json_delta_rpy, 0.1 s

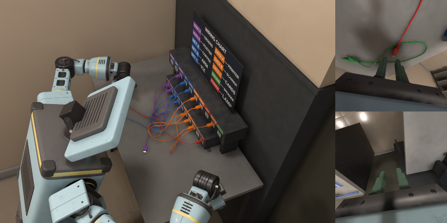R 534 -384 234, 35 0 -94, 1 100 1, 30. L 393 548 56, -16 30 -94, -87 -49 0, 22. Base. Camera 120 -849 1388, 26 62 -74, 92 -38 1

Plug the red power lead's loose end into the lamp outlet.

{"left": {"position": {"x": -1.9, "y": -3.8, "z": -10.2}, "rotation": {"roll": 0.0, "pitch": 0.0, "yaw": -1.6}}}
